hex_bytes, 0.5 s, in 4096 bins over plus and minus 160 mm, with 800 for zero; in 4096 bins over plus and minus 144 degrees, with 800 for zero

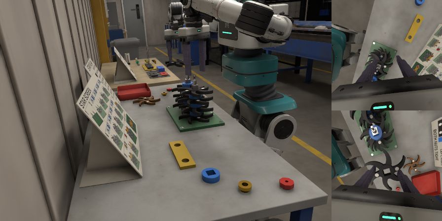R 52 242 1361, 0 100 1, -96 0 27, 80. L 101 219 1025, 0 100 1, -75 0 -67, 72. Base. Camera 1272, -3 35 94, 100 8 0

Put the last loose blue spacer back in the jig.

CE65927978017FE7F372BC50BE47F78008008616FD800800800
